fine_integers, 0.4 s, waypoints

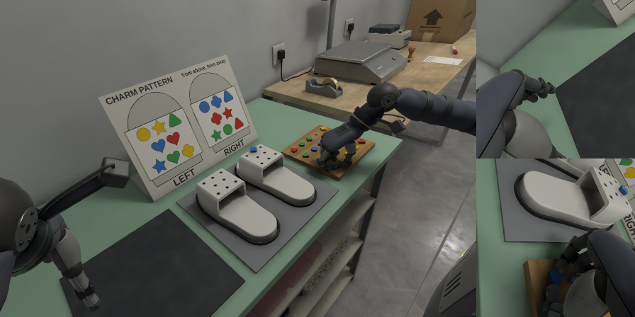R 439 -258 12, 2 2 -100, 58 81 3, 7, tips 18 31 106, 19 62 108, 6 43 71, -10 40 63, -21 39 57. L 482 356 174, 0 0 -100, -100 -2 0, 96, tips 15 12 123, 21 -103 125, 4 -106 126, -13 -107 121, -28 -104 102. Camera 158 303 491, 64 -50 -58, -67 -74 -10
43859,-25821,1195,9554,29835,379,665,1805,3077,10613,1851,6151,10804,624,4333,7051,-1006,4029,6294,-2082,3900,5663,48170,35603,17449,22369,-22021,12,9600,1475,1238,12286,2062,-10332,12501,364,-10636,12585,-1268,-10697,12126,-2791,-10417,10232

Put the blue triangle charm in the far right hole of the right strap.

43950,-25718,2439,9554,29839,370,366,1815,3200,10518,1853,5861,10677,623,4333,6820,-1001,4125,5986,-2082,3999,5463,48169,35604,17451,22369,-22020,8,9600,1453,1174,12265,2067,-10458,12469,369,-10656,12582,-1263,-10716,12120,-2784,-10434,10223
